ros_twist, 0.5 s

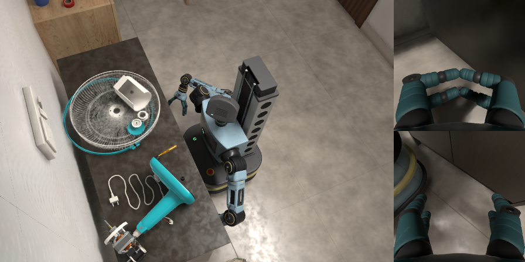R 159 -390 214, 49 41 -77, 63 -77 -1, 112, tips 19 -66 131, 19 66 131, -19 66 131, -19 -66 131. L 474 198 54, 64 -57 -51, -66 -75 0, 0, tips 19 7 108, 19 -7 108, -19 -8 109, -19 8 109. Camera 596 772 2234, -22 -42 -88, -92 39 4

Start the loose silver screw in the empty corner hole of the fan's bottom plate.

right_twist: {linear: {x: 0.000, y: 0.000, z: 0.000}, angular: {x: 0.00, y: 0.00, z: 0.00}}
right_gripper: {position: 0.112}
right_thumb: {thumb_x: 0.000, thumb_y: 0.000, thumb_z: 0.000}
right_index: {index_x: 0.000, index_y: 0.000, index_z: 0.000}
right_middle: {middle_x: 0.000, middle_y: 0.000, middle_z: 0.000}
right_ring: {ring_x: 0.000, ring_y: 0.000, ring_z: 0.000}
left_twist: {linear: {x: -0.121, y: 0.129, z: 0.074}, angular: {x: 0.03, y: 0.06, z: 0.18}}
left_gripper: {position: 0.001}
left_thumb: {thumb_x: 0.000, thumb_y: 0.000, thumb_z: 0.000}
left_index: {index_x: 0.000, index_y: 0.000, index_z: 0.000}
left_middle: {middle_x: 0.000, middle_y: 0.000, middle_z: 0.000}
left_ring: {ring_x: 0.000, ring_y: 0.000, ring_z: 0.000}
